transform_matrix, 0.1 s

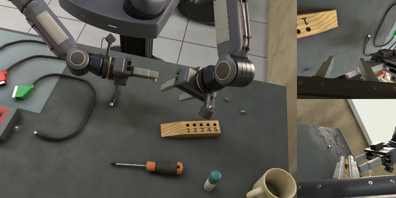R 415 336 112, -36 92 -18, 33 30 89, 8. L 446 415 108, -6 -60 -80, 27 -78 56, 60. Camera 924 528 779, -52 -21 -83, -41 91 3
right matrix: -0.873 0.333 -0.356 0.415 -0.259 0.301 0.918 0.336 0.413 0.894 -0.176 0.112; gripper: 0.008
left matrix: 0.961 0.270 -0.062 0.446 0.181 -0.781 -0.597 0.415 -0.209 0.563 -0.800 0.108; gripper: 0.060

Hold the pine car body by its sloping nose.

right matrix: -0.825 0.471 -0.313 0.423 -0.190 0.291 0.938 0.335 0.533 0.833 -0.150 0.116; gripper: 0.000
left matrix: 0.987 0.120 -0.102 0.451 0.047 -0.842 -0.537 0.418 -0.151 0.526 -0.837 0.102; gripper: 0.084
